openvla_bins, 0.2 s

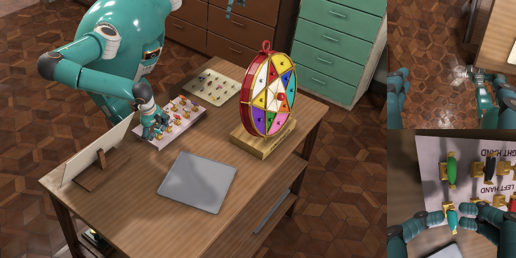R -135 14 1506, 15 56 81, 61 -70 37, 19, tips 0 -18 130, 12 18 131, -12 18 131. L 195 -565 1891, -1 73 68, -50 59 -64, 126, tips 0 75 145, 12 -74 147, -12 -74 147. Base. Camera 1090, 2 -73 -68

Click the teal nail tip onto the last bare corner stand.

129 128 130 130 129 127 39 128 128 128 128 128 128 128 128 128 128 128 128 128 128 128 255 128 128 128 128 128 128 128 128 128 128 128 128
